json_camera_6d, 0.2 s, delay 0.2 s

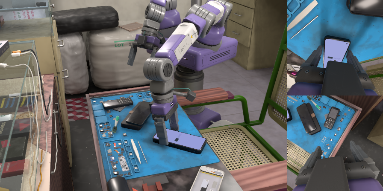R -14 -128 1283, -27 96 4, -81 -25 53, 94. L 83 125 1003, 18 91 38, 45 -41 79, 82. Camera 1239, -3 -89 -46
{"right": {"position": [-0.014, -0.128, 1.283], "rotation": [-0.522, -0.114, -0.845, -0.808, -0.250, 0.533], "gripper": 0.094}, "left": {"position": [0.083, 0.125, 1.003], "rotation": [-0.874, -0.031, 0.485, 0.453, -0.413, 0.790], "gripper": 0.082}}

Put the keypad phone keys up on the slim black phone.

{"right": {"position": [-0.014, -0.128, 1.283], "rotation": [-0.522, -0.114, -0.845, -0.808, -0.250, 0.533], "gripper": 0.094}, "left": {"position": [0.083, 0.118, 1.000], "rotation": [-0.874, -0.030, 0.486, 0.453, -0.414, 0.790], "gripper": 0.086}}
